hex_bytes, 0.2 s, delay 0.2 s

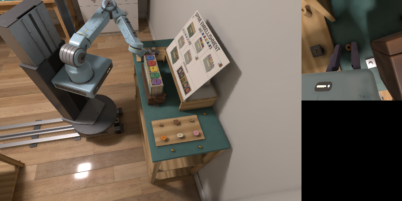R 55 853 878, 64 76 0, 1 0 -100, 26. Base. Camera 1670, 3 83 55, 100 -4 0

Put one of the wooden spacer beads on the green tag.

800800800800800800D63800800800
